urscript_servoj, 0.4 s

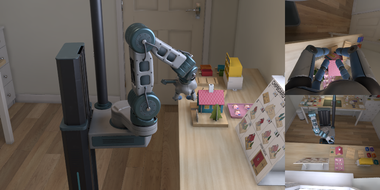R joints 62 -77 -10 145 -42 20 -2, 340 128 159, 7 67 -74, 74 46 50, 35, tips 0 -27 158, 27 0 157, 0 27 158, -28 0 157. Torso joints 540. Base. Camera 108 -1387 856, 2 91 -42, 100 -3 -2
servoj([1.0904, -1.3488, -0.1756, 2.5353, -0.7368, 0.3549, -0.0361])
rq_move(199)
set_thumb([0.000, -0.027, 0.158])
set_index([0.027, 0.000, 0.157])
set_middle([0.000, 0.027, 0.158])
set_ring([-0.028, 0.000, 0.157])
set_torso([0.540])
set_base([0.000, 0.000, 0.0000])

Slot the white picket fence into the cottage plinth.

halt
